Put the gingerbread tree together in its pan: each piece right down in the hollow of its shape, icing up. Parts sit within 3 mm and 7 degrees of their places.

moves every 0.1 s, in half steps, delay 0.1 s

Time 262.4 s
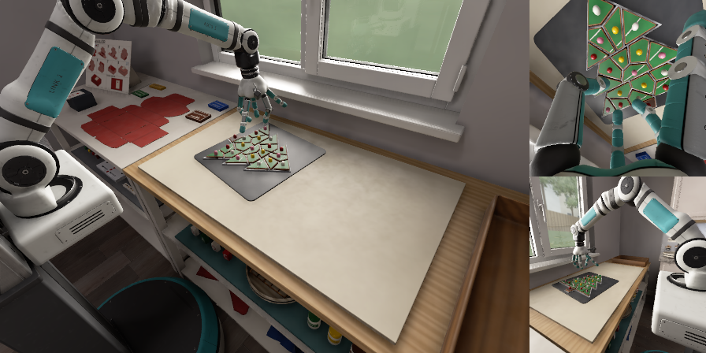C540 R488617474508600497427508568049t500467647i611464631m519526646r481526647l392465634e414517411

R499498498
Ri501500499
hold
hold
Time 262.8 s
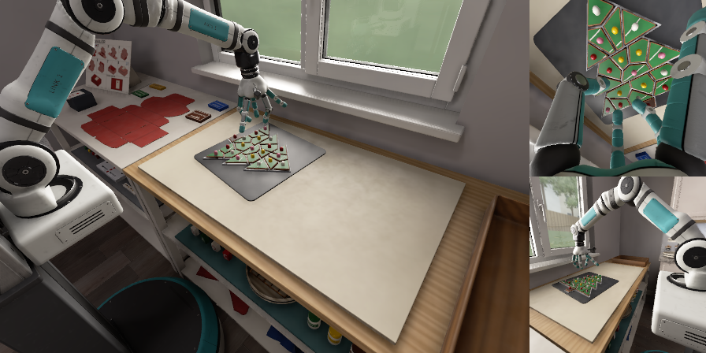C540 R488617474508600496427508568049t500467647i613463629m519526646r481526647l392465634e414517411

hold
hold
hold
hold
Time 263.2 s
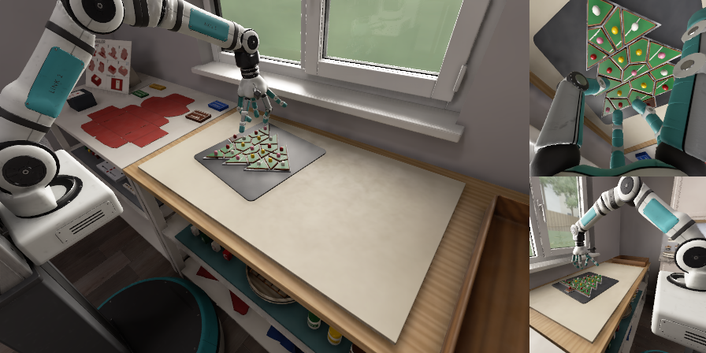C540 R488617474508600496427508567049t500467647i613463629m519526646r481526647l392465634e414517411

hold
hold
hold
hold
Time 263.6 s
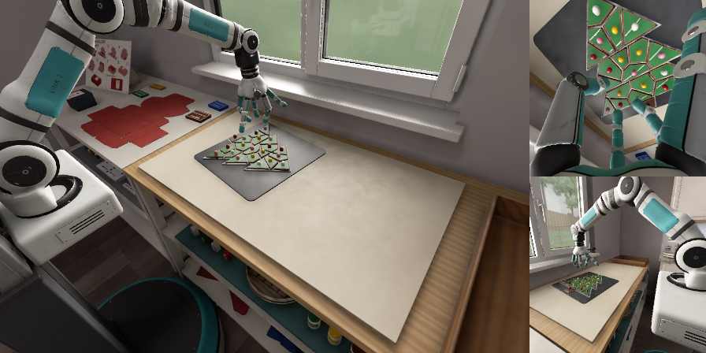C540 R488617474508600496427508567049t500467647i613463629m519526646r481526647l392465634e414517411

done
